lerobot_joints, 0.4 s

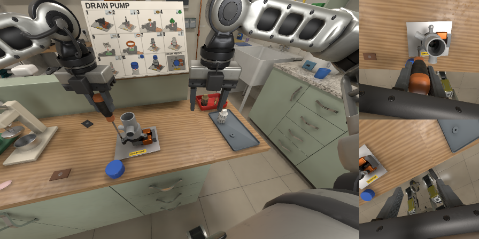R joints 110 54 -88 121 109 -99 92, 353 -197 252, 0 0 -100, -40 -91 0, 68. L joints 97 25 -80 88 -86 102 -135, 474 89 236, 2 -1 -100, -32 -95 0, 29. Torso joints 451. Base. Head -20 44. Camera 117 -28 468, 68 -25 -69, -34 -94 0
{"right_j1.pos": 109.6, "right_j2.pos": 54.4, "right_j3.pos": -88.3, "right_j4.pos": 120.6, "right_j5.pos": 109.0, "right_j6.pos": -99.1, "right_j7.pos": 91.8, "right_grip.pos": 61, "left_j1.pos": 96.5, "left_j2.pos": 25.4, "left_j3.pos": -80.3, "left_j4.pos": 87.5, "left_j5.pos": -85.5, "left_j6.pos": 101.7, "left_j7.pos": -135.4, "left_grip.pos": 26, "t1.pos": 450.6, "forward.pos": 0.0, "left.pos": 0.0, "turn_left.pos": 0.0, "pan.pos": -20.1, "tilt.pos": 43.9}

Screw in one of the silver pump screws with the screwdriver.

{"right_j1.pos": 109.4, "right_j2.pos": 54.4, "right_j3.pos": -88.4, "right_j4.pos": 120.7, "right_j5.pos": 108.8, "right_j6.pos": -98.9, "right_j7.pos": 91.8, "right_grip.pos": 61, "left_j1.pos": 98.0, "left_j2.pos": 25.1, "left_j3.pos": -82.7, "left_j4.pos": 87.7, "left_j5.pos": -84.9, "left_j6.pos": 101.0, "left_j7.pos": -82.3, "left_grip.pos": 0, "t1.pos": 452.1, "forward.pos": -0.2, "left.pos": 0.0, "turn_left.pos": 0.0, "pan.pos": -20.0, "tilt.pos": 43.9}
